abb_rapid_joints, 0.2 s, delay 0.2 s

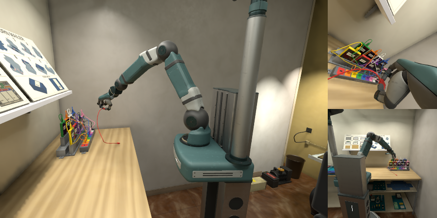R joints 36 22 102 5 -17, 578 -367 269, 10 -29 -95, 91 -36 21, 4, tips 18 33 106, 19 60 107, 6 45 63. Torso joints 650. Base. Camera 251 696 501, -6 -98 -20, -100 6 3
MoveAbsJ [35.7,22.1,101.8,5.3,-17.3], vmax, fine, tool0;
g_MoveTo 4.2;
Set_thumb [18.4,33.3,106.3];
Set_index [18.7,60.2,107.1];
Set_middle [6.3,45.0,62.5];
Set_torso [649.6];
Set_base [0.0,0.0,0.0];

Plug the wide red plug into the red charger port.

MoveAbsJ [34.0,28.7,110.3,-16.0,9.1], vmax, fine, tool0;
g_MoveTo 0.0;
Set_thumb [19.4,42.5,102.0];
Set_index [20.1,52.2,102.0];
